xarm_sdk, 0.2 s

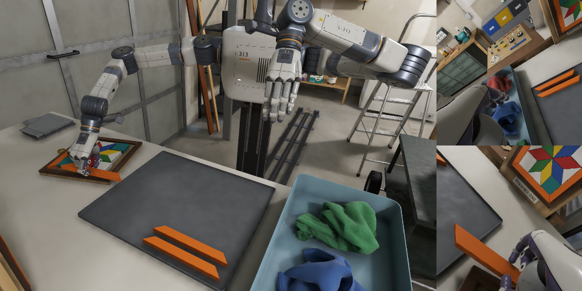R 582 -455 58, 0 0 -100, 100 6 0, 11, tips 18 28 108, 18 63 108, 6 45 63, -10 43 56, -22 41 51. L 525 113 359, 0 0 -100, -100 0 0, 96, tips 15 12 123, 21 -106 124, 4 -106 125, -13 -107 122, -28 -104 102. Base. Camera 1144 156 608, -82 -24 -52, -29 96 3
right.set_servo_cartesian([581.5, -454.5, 58.2, -180.0, -0.2, 93.6])
right.set_gripper_position(95)
right.move_thumb(17.7, 27.9, 107.8)
right.move_index(17.7, 62.6, 108.1)
right.move_middle(6.5, 44.8, 62.8)
right.move_ring(-10.5, 42.7, 56.0)
right.move_little(-21.9, 41.3, 51.2)
left.set_servo_cartesian([525.4, 112.6, 359.4, 180.0, -0.1, -90.0])
left.set_gripper_position(850)
left.move_thumb(15.1, 12.0, 123.1)
left.move_index(21.1, -105.7, 124.2)
left.move_middle(4.0, -106.2, 125.3)
left.move_ring(-12.5, -106.9, 121.5)
left.move_little(-28.1, -104.4, 102.2)
base.move(0.0, 0.0, 0.0)

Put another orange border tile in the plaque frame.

right.set_servo_cartesian([571.1, -508.2, 55.2, -180.4, 0.2, 95.1])
right.set_gripper_position(0)
right.move_thumb(17.9, 39.1, 101.9)
right.move_index(19.8, 50.8, 102.3)
right.move_middle(6.5, 44.9, 62.7)
right.move_ring(-10.7, 43.0, 55.7)
right.move_little(-21.2, 40.5, 51.8)
left.set_servo_cartesian([525.3, 112.7, 359.4, 180.0, 0.0, -90.0])
